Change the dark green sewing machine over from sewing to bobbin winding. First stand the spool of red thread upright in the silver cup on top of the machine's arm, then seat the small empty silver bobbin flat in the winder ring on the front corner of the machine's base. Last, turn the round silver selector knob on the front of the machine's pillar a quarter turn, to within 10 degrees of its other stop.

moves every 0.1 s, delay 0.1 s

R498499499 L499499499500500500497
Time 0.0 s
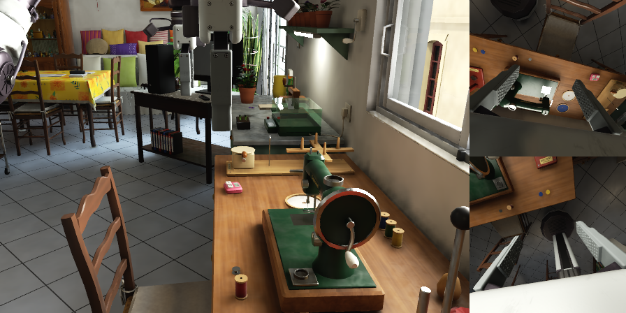C518 R495533383500600500505500400104e458461332 L469542495500600500495500600104e408460481

L497504499499505497500
R499500498 L495512500498512493493
L495524501498520488500
L498535501498527484497
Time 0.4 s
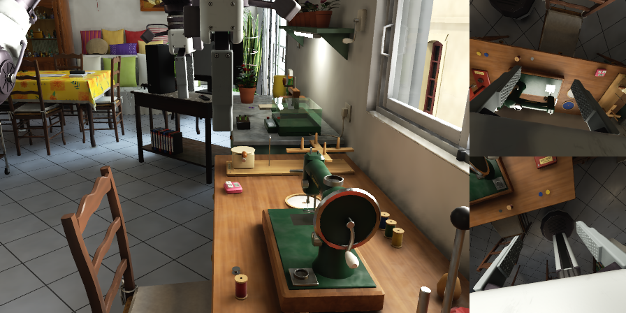C518 R495534382500600500505500400104e458461333 L469546495506600498506502600097e404463485

L503543497499531482500
L507548493501531481496
L511549488504529482500
L513550483507528483496
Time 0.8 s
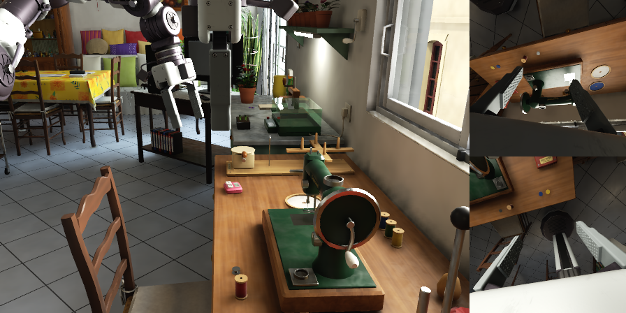C518 R494533383500600500505500400104e458461332 L471565494529595490547494588090e390481499

R499499498 L514548480509526485500
L515546479511524487497
L515545479513523490500
R498500499 L515544478515522492500
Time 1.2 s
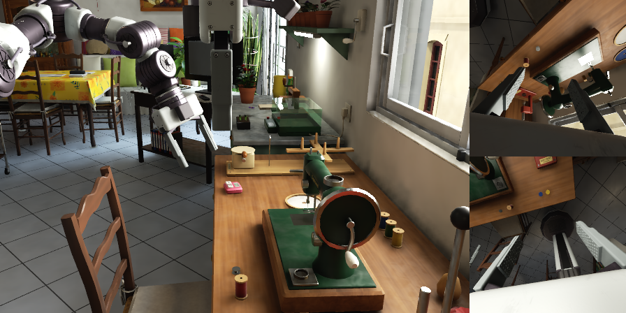C518 R495533383500600500505500400104e458461332 L478585487544589489573471562083e388500506

L510536483514518494496e511566507
L506524489510512496500e506557503
R498499498 L504514491507508498500e508541499
L503511490506507498500e509532497
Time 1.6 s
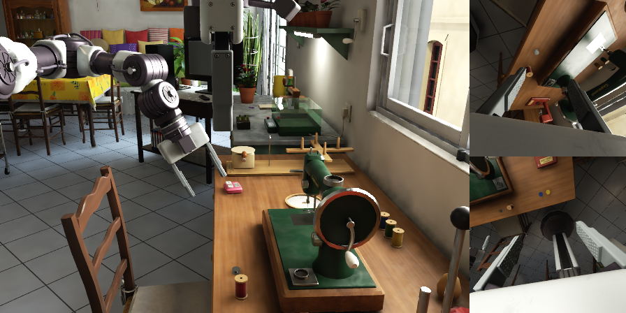C518 R495534383500600500505500400104e458461332 L483599481549587493582457538079e393523509

L503511490506506499500e510527497
L503512492506506499500e509524496
L505511493506506499500
R498500500 L505518489509510499497
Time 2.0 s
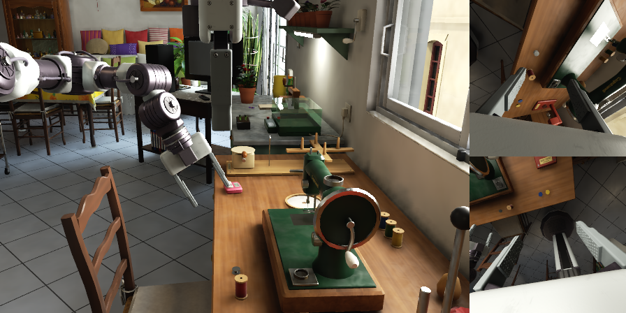C518 R495533382500600500505500400104e458461332 L485604477549587496584453526079e396534508

L509528480516517498500
L513536473522523498493
L515539469526525499500
L514536469528526499497
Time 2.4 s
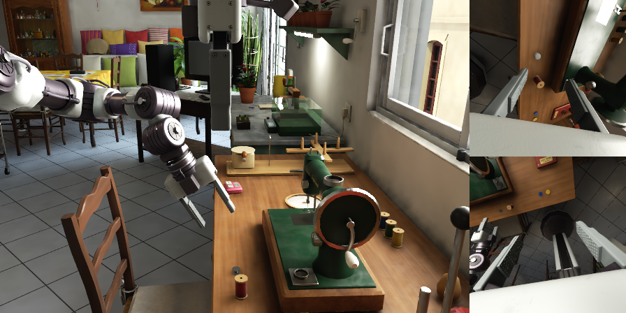C518 R494533383500600500505500400104e458461332 L490616469551586504586450491072e404551503

L512533469530526500500
L510529472530526500496
L510526472530526500500
L507522475528523500493
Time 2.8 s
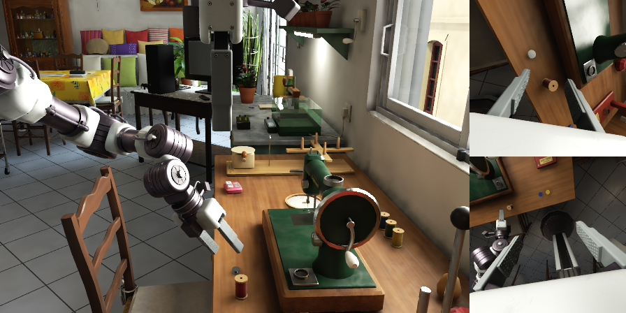C518 R495533382500600500505500400104e458461332 L496630457555581519573465441065e415569491

L504516479524519500500
L503511483520516500500
L502507487516514500500
L501505491513511500500
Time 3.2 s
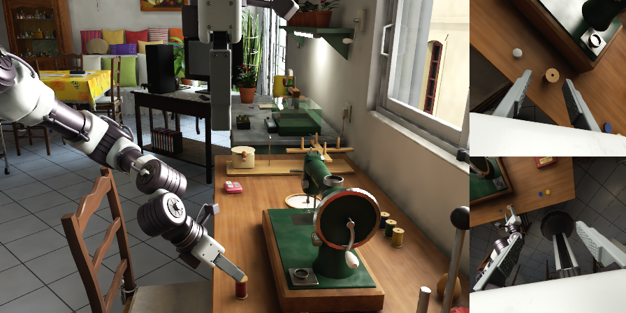C518 R494533383500600500505500400104e458461333 L498637448560574530554490416058e421573487

L500503495508507499500
L500501497504503499500
L499500499502501500500
L498500498
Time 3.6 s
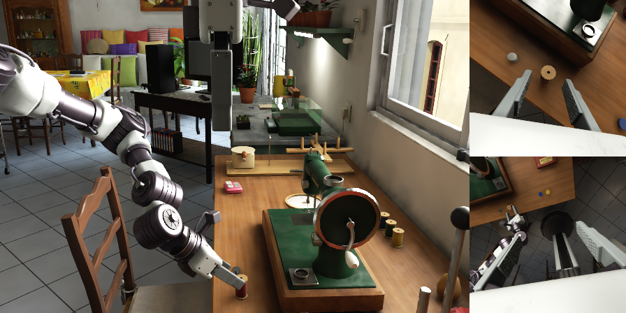C518 R495534383500600500505500400104e458461333 L499639446563571532546499411058e430565487

hold
hold
hold
hold
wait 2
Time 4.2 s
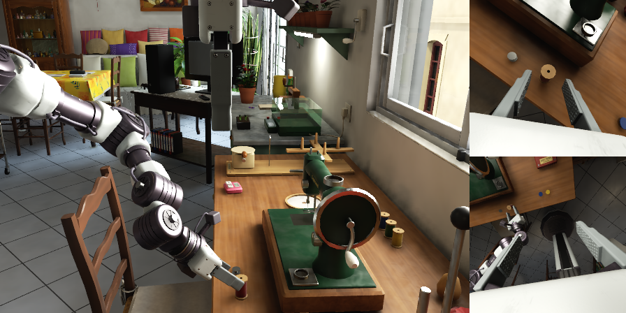C518 R494533383500600500505500400104e458461333 L499639446563571532546500411058e430566487

L498498499
hold
L499499499
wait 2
L508510503500501500493
L516520508501501500492
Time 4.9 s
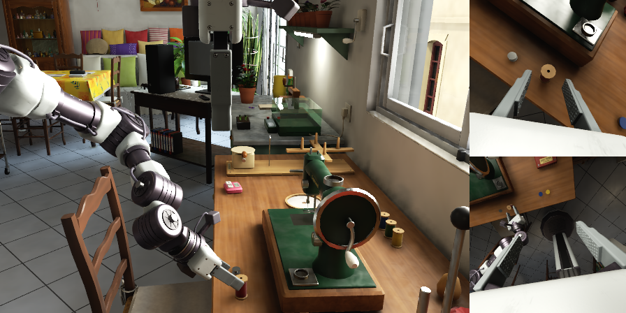C518 R494533383500600500505500400104e458461333 L499639446563571532546500411058e430566487

L518518510
L511513506500500500465
L505506503
L501501500
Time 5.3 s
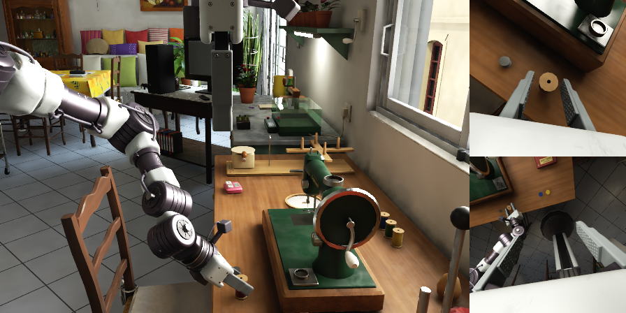C518 R495534383500600500505500400104e458461333 L505646450563571532545501411045e436562485

hold
L499500499
hold
hold
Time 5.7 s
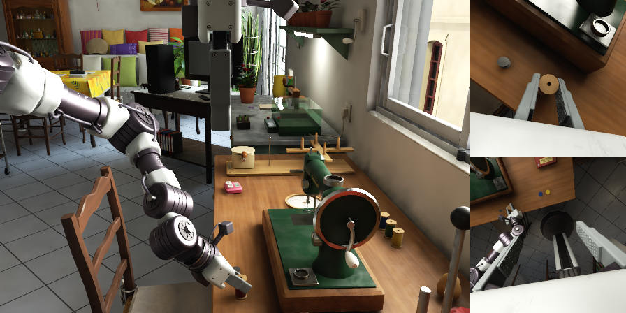C518 R494533383500600500505500400104e458461333 L505646450563571532545500411028e436562484

L499487499
L500474499500501500500
L504459502500503500500
L507453504500505500500
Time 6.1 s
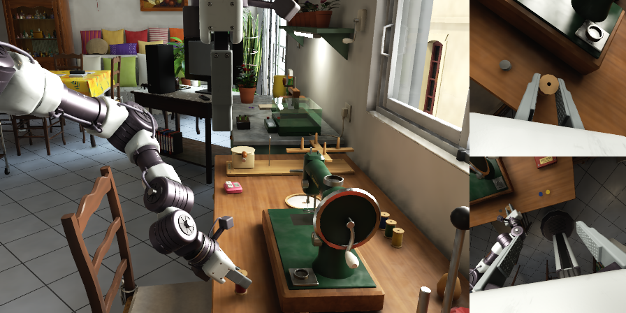C518 R495534383500600500505500400104e458461333 L506642450563571532545500411027e434562486

L515449509500509500500e490489514
L521451513500513500500e493476517
L527454516500516500500e492469520
L529457516500519500500
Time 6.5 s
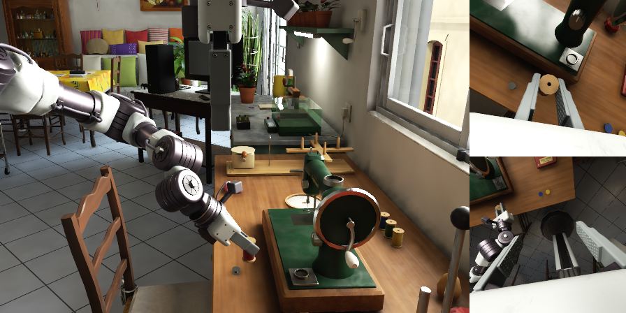C518 R494533383500600500505500400104e458461333 L511622454567571523533500406027e429557492

L529458516500520500500
L529457516500519499500
L529457516500519499500
L529458516500519500500
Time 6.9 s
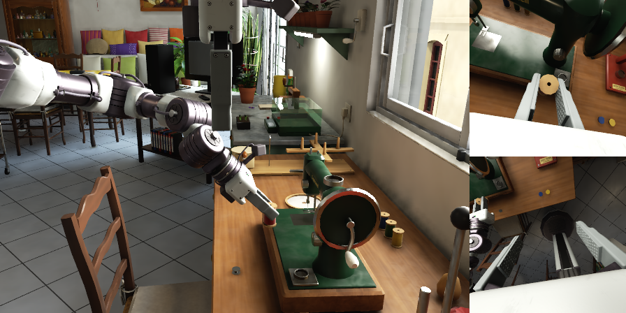C518 R494533383500600500505500400104e458461333 L524605461571571505506500400027e425545499

L528458517500520500500
L527460516500519500500
L524463514500517500500
L519469511500514500500
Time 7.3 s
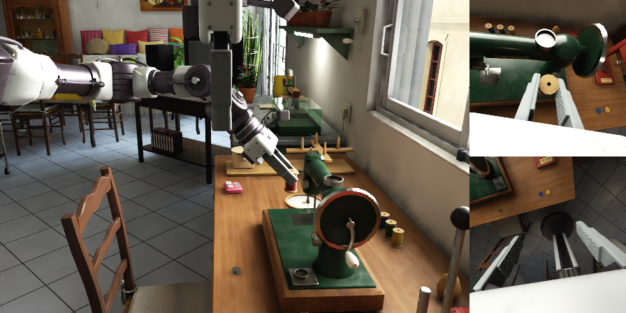C518 R495533383500600500505500400104e458461332 L536588469569571485478500402027e428537499

L513478507500510500500
L507486504500505500500
L503492502500502500500
L500496501500501500500
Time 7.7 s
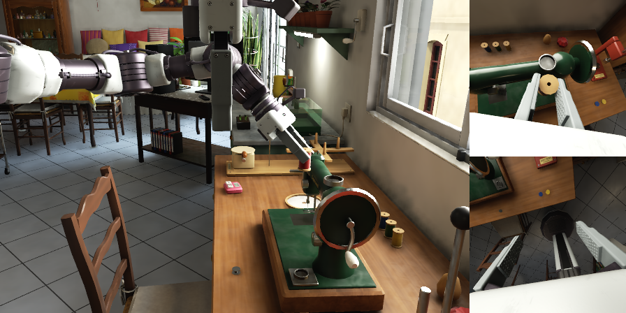C518 R495533383500600500505500400104e458461332 L542579473566571474464500407027e434532497

hold
L499498499
hold
hold
hold
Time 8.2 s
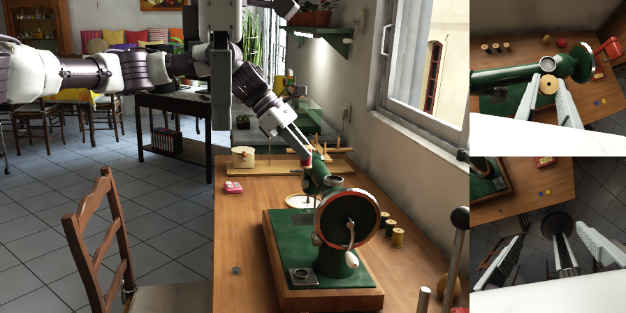C518 R494533383500600500505500400104e458461332 L543578473565571474463500407027e435532496

L508500495
L518501491
L527501486
L529502485501500499500
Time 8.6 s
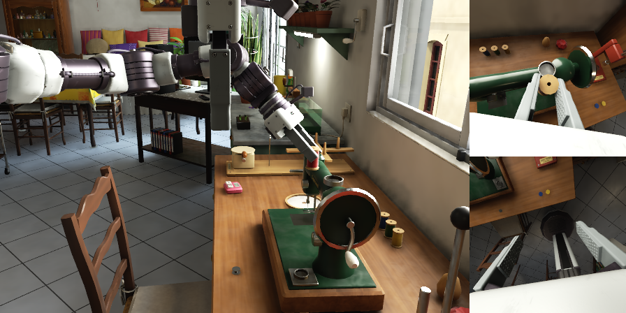C518 R494533383500600500505500400104e458461332 L548578472565571473463500407027e439532494

L524506488
L517510491
L507511496
L501511498500500500500
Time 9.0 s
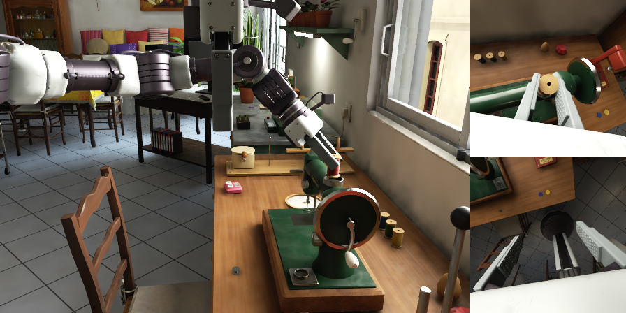C518 R495533383500600500505500400104e458461332 L558582467566571474462500407027e448532486

L498507499
L498503498
hold
hold
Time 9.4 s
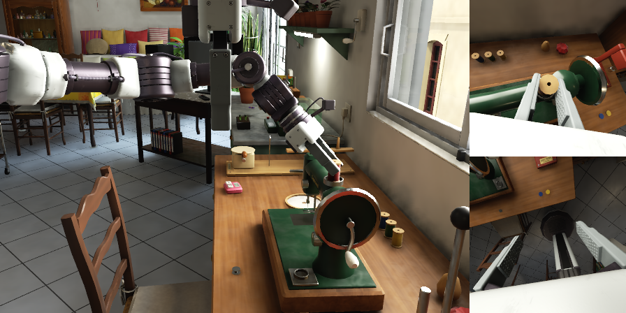C518 R494533383500600500505500400104e458461332 L558585468566571473462500407027e449534486

L499500498500500500511
hold
hold
hold
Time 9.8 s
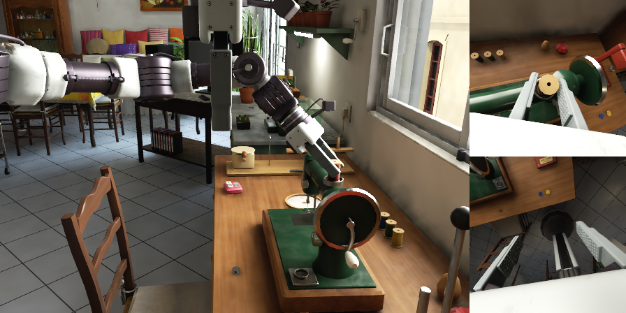C518 R495533383500600500505500400104e458461332 L558585467566571473462500407038e449534485

L492496501
L482494506
L470493511500500500504
L459492515
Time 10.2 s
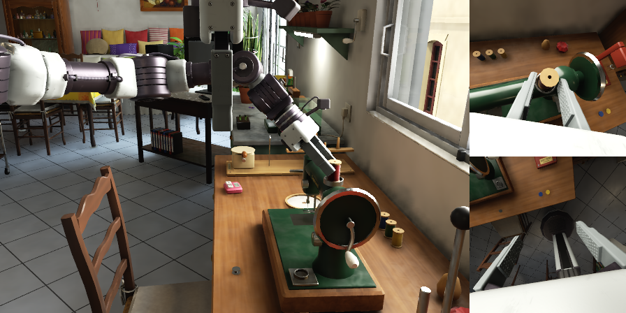C518 R495533383500600500505500400104e458461332 L554584469566571474462500407039e446534488

L453498516500498500503
L451509513500495500500
L455523507500493500500
L461534501500491500500
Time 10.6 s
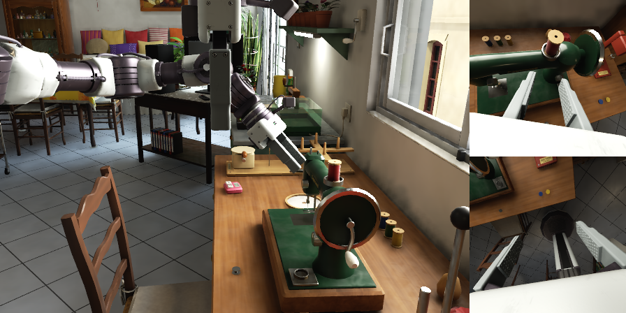C518 R494533383500600500505500400104e458461332 L535586475567571477467501406043e428535499

L466541497499489500500
L470543496499489500500
L470544496500489500500
L470544496500489500500
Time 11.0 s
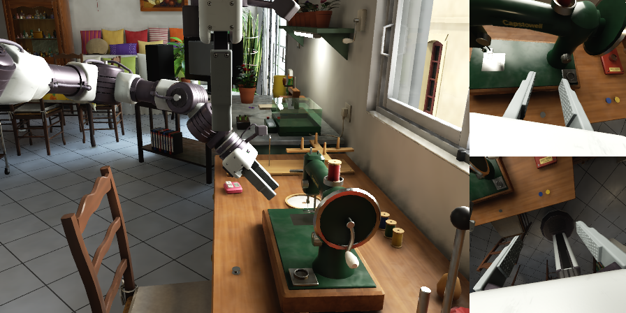C518 R495533383500600500505500400104e458461332 L522603474570571487482500402043e415539504

L469545496500488500500e490511500
L470544496500488500500
L471543495500489500500
R499500498 L470544495500489500500
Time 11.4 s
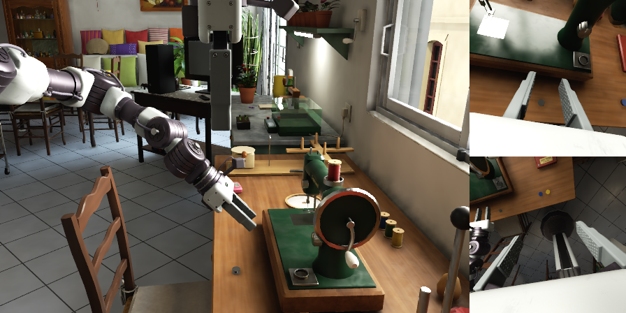C518 R494533383500600500505500400104e458461332 L509622473571571499499500400043e409543504

L472541496500489499500
L475535496500491499500
L481526497501493500500
L487517498501496500500
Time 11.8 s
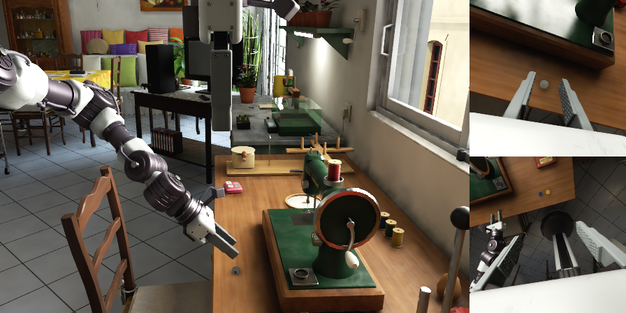C518 R494533383500600500505500400104e458461332 L498638471570571509513500401043e406552502

L493509498500498500500
L496504499500499500500
L498501499
hold
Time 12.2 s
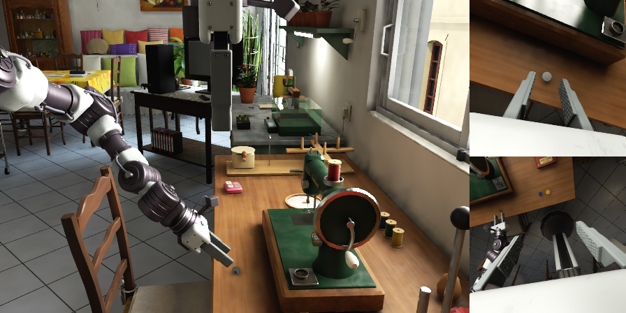C518 R495533383500600500505500400104e458461332 L496642471570571512517500401043e406556501

hold
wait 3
L509510500500499499496
L518519502
L518518501
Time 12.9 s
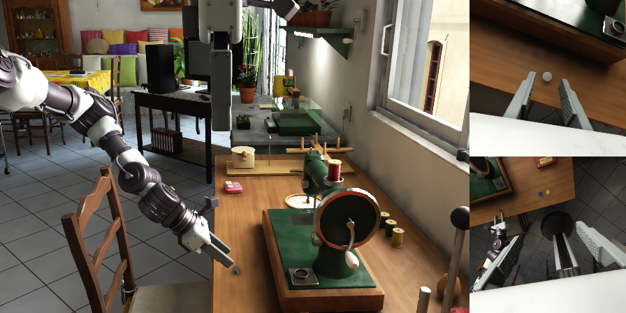C518 R494533383500600500505500400104e458461332 L497644471570571512517500401041e407557500

L512511501500500500473
L505506500
L501502500
hold
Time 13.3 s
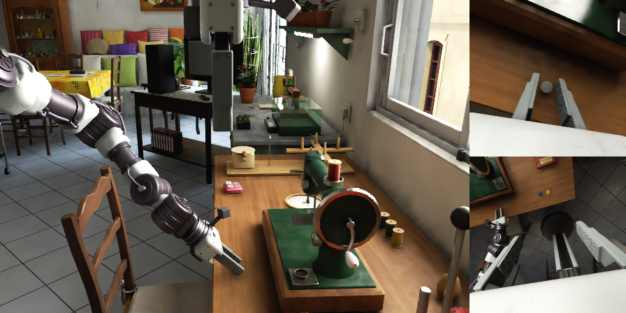C518 R495534383500600500505500400104e458461333 L503650472570570512517500402027e410562497

hold
hold
L501488497
L503475494500500500490
